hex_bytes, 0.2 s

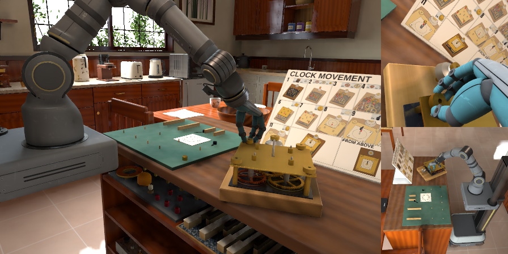R 159 222 722, 0 100 1, 92 0 40, 14, tips 9 26 104, 20 52 105, 3 54 104. Base. Camera 323, 0 26 97, 100 -1 0

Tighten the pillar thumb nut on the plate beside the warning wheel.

81B7F780E7FF8087E5FFF800800800800800800800800800800800800
